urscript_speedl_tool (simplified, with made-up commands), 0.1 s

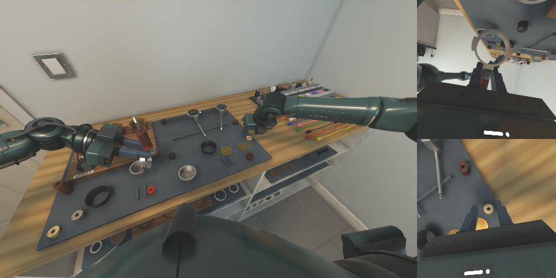R 184 398 459, -3 88 47, 100 0 6, 39. L -183 308 267, 89 43 13, -14 -1 99, 20. Base. Camera 460, 0 70 72, 100 0 0

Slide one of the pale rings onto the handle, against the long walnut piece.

right: speedl(in_tool([-0.051, -0.003, 0.080, 0.00, 0.00, 0.00]), a=5)
right: rq_move(164)
left: speedl(in_tool([0.000, 0.000, 0.000, 0.00, 0.00, 0.00]), a=5)
left: rq_move(255)
set_base([0.000, 0.000, 0.00])
